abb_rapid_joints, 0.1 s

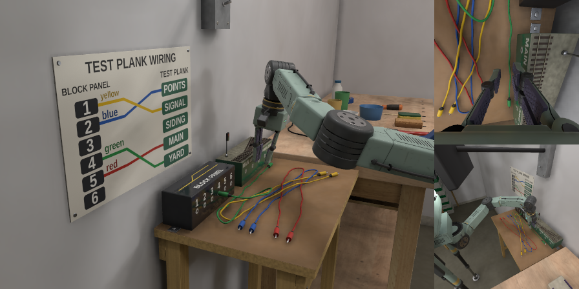R joints -38 103 76 91 -95 -98 34, 783 -87 941, 16 0 -99, 99 0 16, 22. Torso joints 589. Base. Camera 409 970 1304, 43 -86 -28, -90 -44 0
MoveAbsJ [-37.5,102.7,76.3,91.3,-95.4,-97.9,34.4], vmax, fine, tool0;
g_MoveTo 21.8;
Set_torso [588.8];
Set_base [0.0,0.0,0.0];

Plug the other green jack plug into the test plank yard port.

MoveAbsJ [-37.6,102.2,76.7,91.3,-94.9,-97.6,34.6], vmax, fine, tool0;
Set_base [0.1,0.0,0.0];
